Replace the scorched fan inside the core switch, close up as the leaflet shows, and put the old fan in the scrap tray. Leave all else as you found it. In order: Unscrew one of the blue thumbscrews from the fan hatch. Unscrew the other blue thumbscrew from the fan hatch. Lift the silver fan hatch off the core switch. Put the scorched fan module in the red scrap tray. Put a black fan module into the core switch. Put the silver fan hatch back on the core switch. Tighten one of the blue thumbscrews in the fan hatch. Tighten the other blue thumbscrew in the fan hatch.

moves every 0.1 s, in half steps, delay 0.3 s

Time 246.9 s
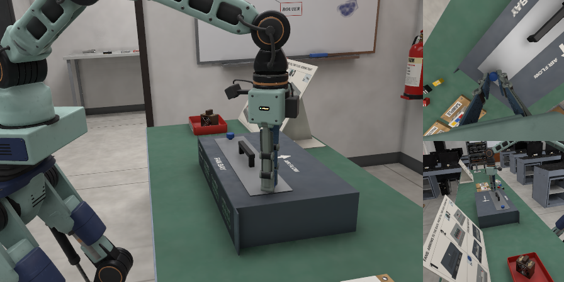C520 R524583417500600501545499589020e443484435

R500496500498604500500
R500496500498604500500
R500496500498606500500
R500496500498600500500
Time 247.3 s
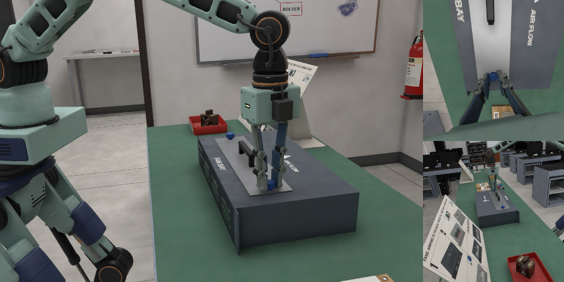C520 R524583417500600501595499531020e444483439

R500496500498574500500e504496512
R500496500498550500500
R500500500500494500500
hold
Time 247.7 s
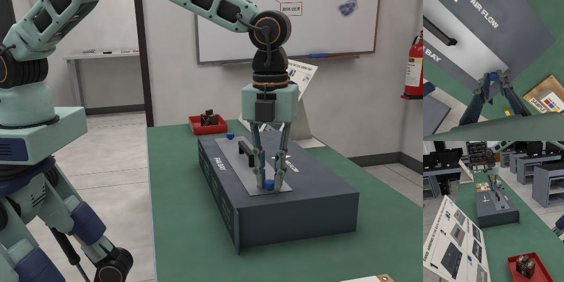C520 R524583417500600500590500456020e446481445

hold
hold
hold
R500500500500498500515
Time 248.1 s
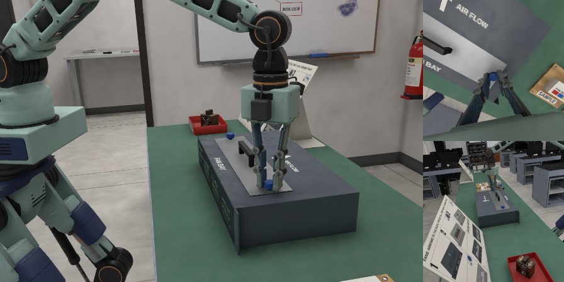C520 R524583417500600500585500447020e447482445

hold
hold
R498500500
R498498500
R500474500500494498500
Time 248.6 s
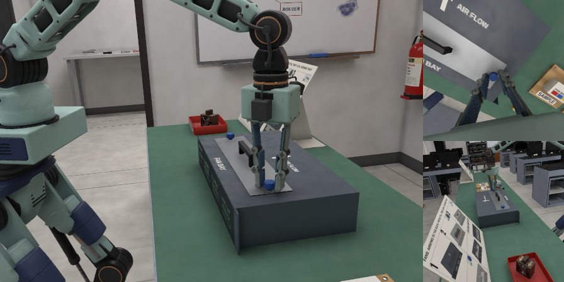C520 R524583417500600500585500448034e447482445

R498448500499488496524
R490424504497482496500
R485410506497476494500
R479412509495466493500
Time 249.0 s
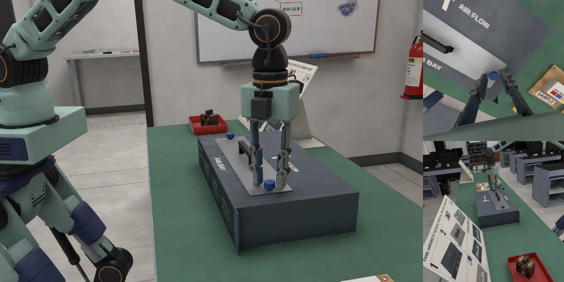C520 R524579417501600500587499451036e444478445

R473422510493454491500
R472450514491446491500
R470478513488442490500
R470496513486442490500
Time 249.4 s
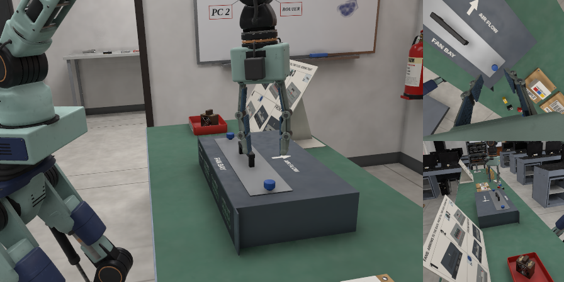C520 R521560419507600497596492472060e433464448

R472498512487446492500
R477498510487456494500
R485498506491470495500
R491498505496484499500
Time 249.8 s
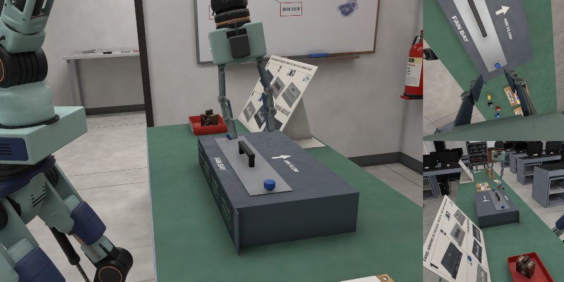C520 R514556422518598492597484516060e421454451

R496500501498494500500
hold
hold
hold
